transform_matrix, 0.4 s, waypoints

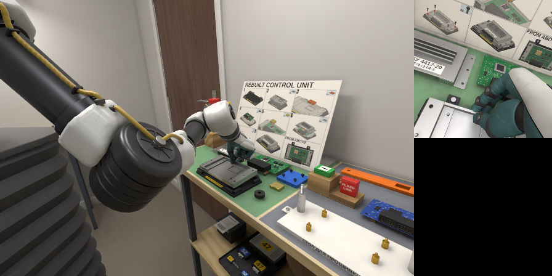R 443 -477 46, 19 27 -95, 69 -72 -7, 0, tips 15 40 124, 24 50 125, 6 53 125, -10 43 56, -22 41 51. Base. Camera -199 -581 356, 90 28 -32, 26 -96 -9
matrix: 0.702 0.687 0.187 0.443 0.637 -0.723 0.267 -0.477 0.318 -0.068 -0.946 0.046; gripper: 0.000; thumb: 0.015 0.040 0.124; index: 0.024 0.050 0.125; middle: 0.006 0.053 0.125; ring: -0.010 0.043 0.056; little: -0.022 0.041 0.051
base: 0.000 0.000 0.000

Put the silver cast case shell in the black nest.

matrix: 0.699 0.688 0.196 0.445 0.632 -0.722 0.281 -0.475 0.335 -0.073 -0.939 0.043; thumb: 0.026 0.089 0.087; index: 0.016 0.024 0.109; middle: 0.004 0.030 0.110; little: -0.021 0.041 0.051
